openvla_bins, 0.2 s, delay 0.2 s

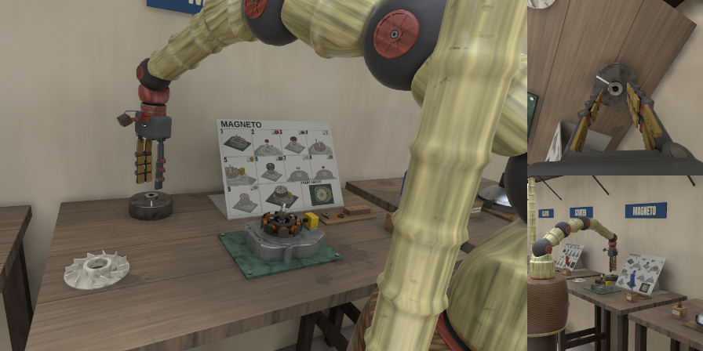R -310 9 887, -14 94 30, -81 -28 52, 50. Base. Camera 405, 10 -95 -30

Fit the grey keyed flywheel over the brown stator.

128 128 128 128 128 128 96 128 128 128
